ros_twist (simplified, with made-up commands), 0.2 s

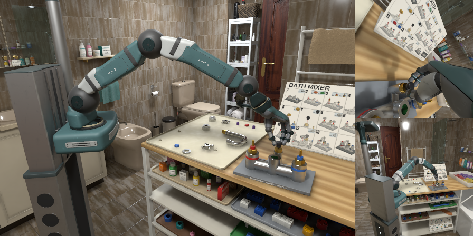R 768 -162 994, 3 -26 -97, 99 10 0, 16, tips 15 33 124, 25 66 126, 6 64 125. Base. Camera 358 -923 1359, 6 95 -31, 100 -8 -4

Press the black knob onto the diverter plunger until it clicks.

twist: {linear: {x: 0.000, y: 0.000, z: 0.000}, angular: {x: 0.00, y: 0.00, z: 0.00}}
gripper: {position: 0.042}
thumb: {thumb_x: 0.000, thumb_y: -0.095, thumb_z: 0.001}
index: {index_x: 0.000, index_y: 0.069, index_z: 0.001}
middle: {middle_x: -0.002, middle_y: 0.083, middle_z: 0.000}
cmd_vel: {linear: {x: 0.000, y: 0.000}, angular: {z: 0.00}}
